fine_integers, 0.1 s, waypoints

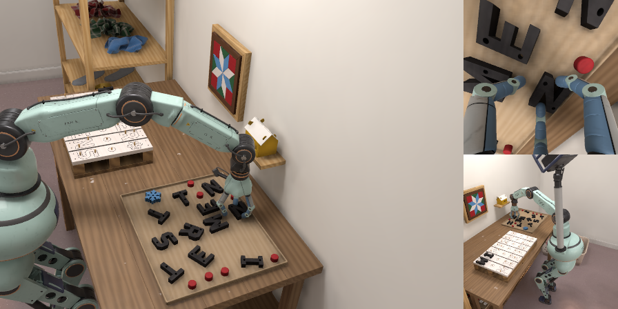R 587 -275 22, 0 0 -100, 100 -1 0, 56, tips 0 -36 146, 31 18 146, -31 18 147. Base. Camera -41 -1250 1077, 42 70 -58, 88 -46 9
58708,-27504,2187,-22356,-22050,8,5601,0,-3617,14640,3108,1773,14629,-3128,1793,14651,0,0,0

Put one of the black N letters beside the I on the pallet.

58692,-27508,2136,-22192,-22154,-11,5009,0,-3117,14640,2709,1573,14629,-2728,1593,14651,-4,26,-3
